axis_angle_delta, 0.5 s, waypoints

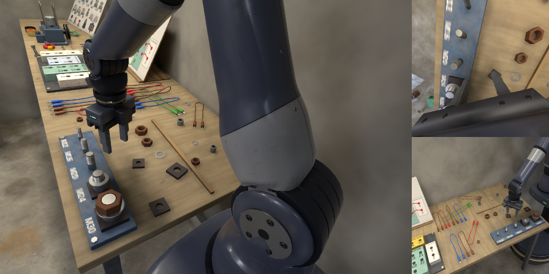R 482 60 91, 1 1 -100, 42 -91 0, 50. Base. Camera 14 225 483, 55 -59 -59, -65 -75 15

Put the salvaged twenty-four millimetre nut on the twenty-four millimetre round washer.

position: 11.2 -12.8 -4.1; rotation: -0.03 -0.05 1.00 12.3
base: 0.0 0.0 0.0
